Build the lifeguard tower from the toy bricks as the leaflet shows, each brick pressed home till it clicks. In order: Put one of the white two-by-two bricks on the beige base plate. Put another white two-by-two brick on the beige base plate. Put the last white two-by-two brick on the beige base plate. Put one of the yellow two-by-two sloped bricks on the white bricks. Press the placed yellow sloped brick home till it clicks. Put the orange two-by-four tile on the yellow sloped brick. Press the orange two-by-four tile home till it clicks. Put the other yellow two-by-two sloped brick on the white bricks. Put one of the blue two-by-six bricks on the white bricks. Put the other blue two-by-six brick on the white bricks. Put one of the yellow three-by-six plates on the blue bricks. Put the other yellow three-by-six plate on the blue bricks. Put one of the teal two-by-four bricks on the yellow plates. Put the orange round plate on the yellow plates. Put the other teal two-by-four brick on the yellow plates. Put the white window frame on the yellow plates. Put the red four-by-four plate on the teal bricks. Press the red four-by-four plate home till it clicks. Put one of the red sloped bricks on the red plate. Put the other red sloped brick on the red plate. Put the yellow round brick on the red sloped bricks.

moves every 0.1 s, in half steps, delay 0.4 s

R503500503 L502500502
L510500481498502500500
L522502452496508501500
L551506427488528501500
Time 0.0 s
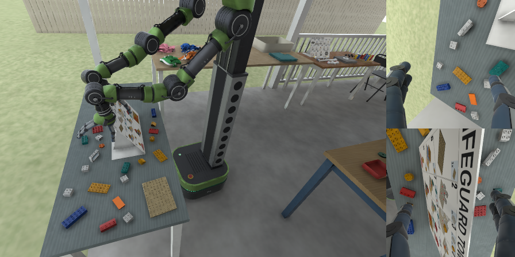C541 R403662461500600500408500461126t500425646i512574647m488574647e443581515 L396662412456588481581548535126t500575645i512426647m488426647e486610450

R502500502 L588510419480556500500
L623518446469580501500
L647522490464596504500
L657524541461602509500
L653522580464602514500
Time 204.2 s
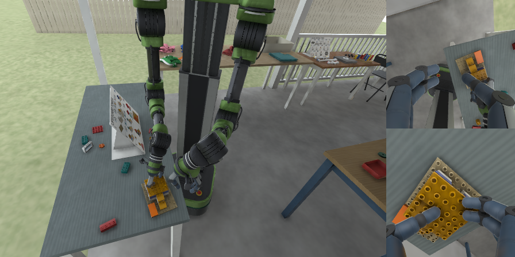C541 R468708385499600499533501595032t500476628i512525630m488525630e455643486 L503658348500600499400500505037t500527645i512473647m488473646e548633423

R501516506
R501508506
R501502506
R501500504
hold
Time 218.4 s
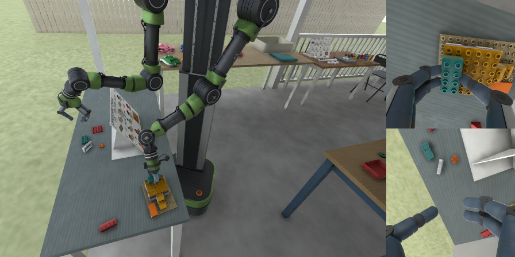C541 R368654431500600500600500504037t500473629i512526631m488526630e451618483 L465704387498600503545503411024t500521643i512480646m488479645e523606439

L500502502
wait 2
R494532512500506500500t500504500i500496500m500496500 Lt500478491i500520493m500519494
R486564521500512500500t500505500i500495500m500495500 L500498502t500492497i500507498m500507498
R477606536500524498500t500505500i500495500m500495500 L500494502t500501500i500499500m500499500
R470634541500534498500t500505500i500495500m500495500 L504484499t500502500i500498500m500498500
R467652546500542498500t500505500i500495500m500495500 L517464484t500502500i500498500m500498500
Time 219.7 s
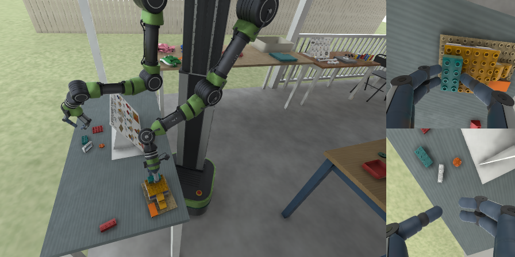C541 R363672436501600500599499488022t500480629i512519631m488519630e450618483 L466701387498600503545503411030t500524644i512477646m488477646e526608440

L640468391498492498500t500502501
L648468401498490498500
Rm500501501 L655462422498488498500
L661454441498486498500
L665446467498484498500
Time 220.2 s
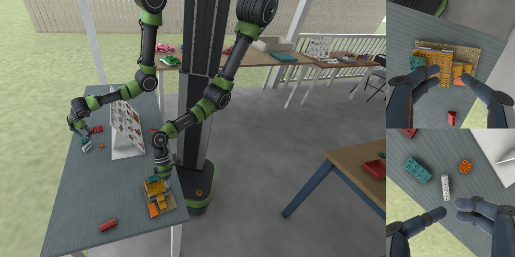C541 R358694442502600499595498470013t500485628i512515629m488515629e445618481 L482691369498600503546504411035t500526645i512474646m488474646e537612439

L667438487498484498500m500499501
L667434506497484497500
L666432516497484497500
L665432524497486497500
L666432526498486498500
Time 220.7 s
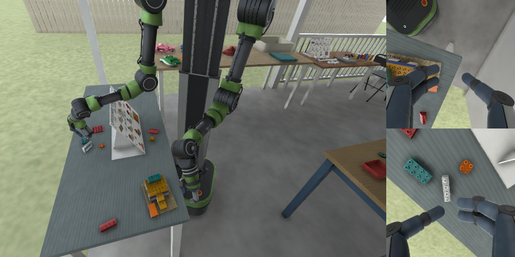C541 R358695443502600499595498470018t500482629i512517630m488517631e445618481 L512683354498600502553503415037t500528646i512474646m488474646e549614440

L666434526500488498500
L667436524500488498500
L669438522499490496500
L666442520499492496500
L649450516500494498500
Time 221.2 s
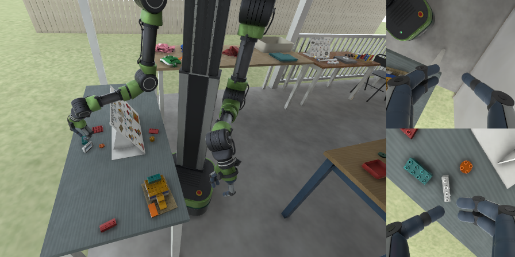C541 R358695443502600499595498470018t500482629i512517630m488517631e445618481 L544669356499600501562501421037t500528646i512474646m488473647e559618451

L626458513500496498500
L584472508
L546486504
L519496502
hold
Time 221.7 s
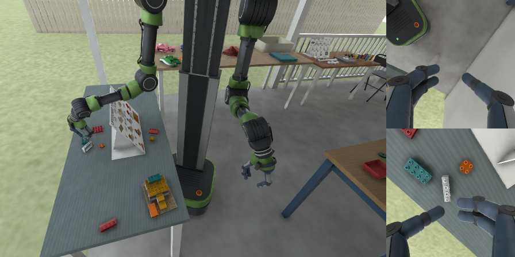C541 R358695443502600499595498470018t500482629i512517630m488517631e445618481 L576657359499600500567501425037t500528646i512474646m488473647e563618457

hold
hold
hold
hold
hold
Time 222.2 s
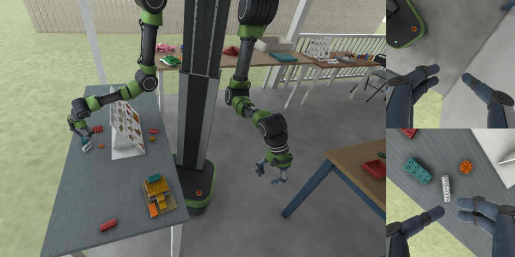C541 R358695443502600499595498470018t500482629i512517630m488517631e445618481 L586654360500600500567500426037t500528646i512474646m488473647e564618456

L498502500
hold
hold
L500502502
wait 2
R500496502 L500498502
R500484502e500482500 L500484502e500482500
R500466502e500464500 L500466502e500464500
R500450500e500448500 L500448502e500448500
R500446500e500442498 L500446502e500442500
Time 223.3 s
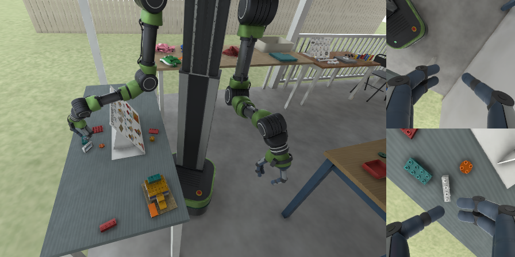C541 R358695443502600499595498470018t500482629i512517630m488517631e445618481 L586654360500600500567500426037t500528646i512474646m488473647e564618456

R500454500e498448498 L500454502e500448500
R500470502 L500472502
hold
hold
hold
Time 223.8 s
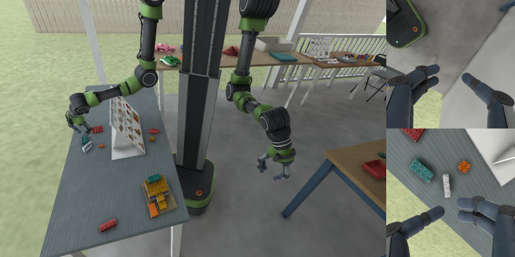C541 R358687443502600499595498470018t500482629i512517630m488517631e445611481 L586646360500600500567500426037t500528646i512474646m488473647e564612456

hold
R496524499500502500500
R489548498500504500500
R489586505
R493610514 L500500500
R498612517
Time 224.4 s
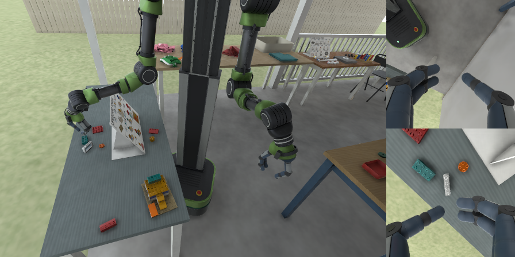C541 R358684443502600499595498470018t500482629i512517630m488517631e445607481 L586643360500600500567500426037t500528646i512474646m488473647e564608456

R501596514
R502562508
hold
R501514504
hold
